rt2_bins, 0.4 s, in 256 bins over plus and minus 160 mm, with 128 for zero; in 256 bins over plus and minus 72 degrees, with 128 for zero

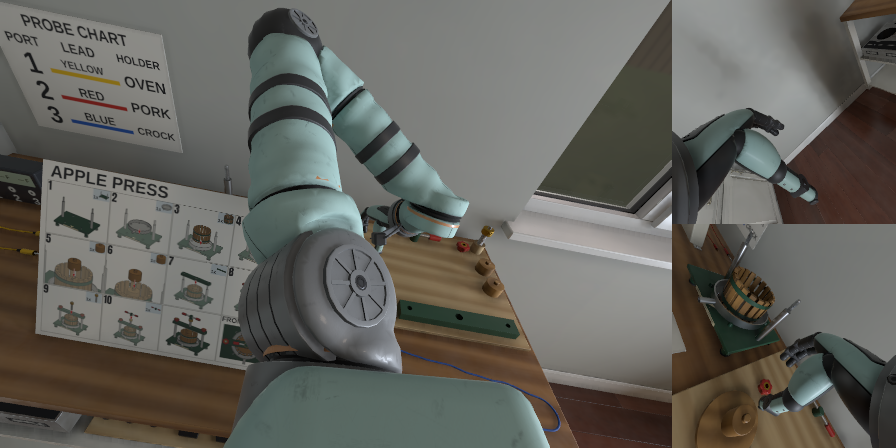R -6 -539 959, 5 -9 -99, 42 -90 10, 56, tips 12 5 104, 18 74 105, 3 73 106. L 395 396 1073, 0 0 -100, -100 0 0, 81, tips 13 10 103, 18 -89 104, 3 -89 105. Base. Head -85 38. Camera 85 -86 1344, -3 -79 -62, -98 -9 17

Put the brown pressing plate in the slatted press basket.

0 107 136 86 130 129 121 78 128 128 128 128 128 128 128 128 128 128 128 128 128 128 128 0 128 128 128 128 128 128 128 128 128 128 128 128 128 128
